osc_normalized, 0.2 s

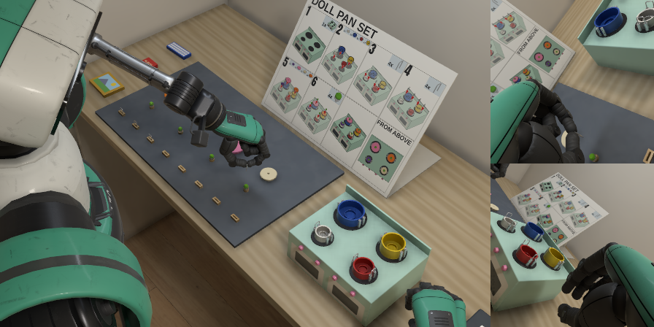R 538 -171 137, 21 46 -87, 36 79 50, 12, tips 15 33 124, 21 60 125, 4 61 125, -12 61 122, -28 63 109. L 411 256 107, 6 -4 -100, -97 21 -7, 0, tips 17 -38 106, 19 -51 108, 7 -44 71, -10 -40 62, -21 -40 57. Base. Camera 99 -584 1029, 24 66 -71, 94 -34 0

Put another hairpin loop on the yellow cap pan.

[0.000, 0.000, 0.000, 0.000, 0.000, 0.000, 0.75, 0.000, 0.000, 0.000, 0.000, 0.000, 0.000, 0.000, 0.000, 0.000, 0.000, 0.000, 0.000, 0.000, 0.000, 0.000, 0.162, -0.237, 0.064, -0.006, -0.004, -0.187, 1.00, 0.000, 0.000, 0.000, 0.000, 0.000, 0.000, 0.000, 0.000, 0.000, 0.000, 0.000, 0.000, 0.000, 0.000, 0.000, 0.000, 0.000, 0.000]
